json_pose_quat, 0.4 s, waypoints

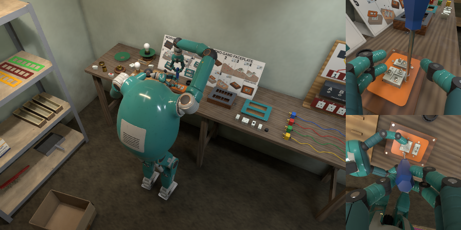R 449 60 1044, 1 3 -100, 39 -92 -2, 12, tips 0 -15 145, 12 17 146, -12 12 146. L 456 72 914, 38 -87 -33, -92 -39 -1, 50, tips 0 34 145, 12 -33 147, -12 -33 147. Base. Camera -874 -666 2171, 59 34 -73, 50 -87 0
{"right": {"position": [0.449, 0.060, 1.044], "rotation": [0.011, -0.980, -0.198, -0.009], "gripper": 0.012, "thumb": [0.000, -0.015, 0.145], "index": [0.012, 0.017, 0.146], "middle": [-0.012, 0.012, 0.146]}, "left": {"position": [0.456, 0.072, 0.914], "rotation": [0.316, 0.678, -0.451, 0.487], "gripper": 0.050, "thumb": [0.000, 0.034, 0.145], "index": [0.012, -0.033, 0.147], "middle": [-0.012, -0.033, 0.147]}, "base": [0.000, 0.000, 0.000]}

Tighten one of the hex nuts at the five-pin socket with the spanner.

{"right": {"position": [0.450, 0.058, 1.045], "rotation": [0.011, -0.788, -0.616, -0.011], "gripper": 0.000, "thumb": [0.000, 0.002, 0.137], "index": [0.012, 0.000, 0.139], "middle": [-0.012, -0.001, 0.140]}, "left": {"gripper": 0.051, "thumb": [0.000, 0.035, 0.145], "index": [0.012, -0.033, 0.146], "middle": [-0.012, -0.033, 0.146]}}
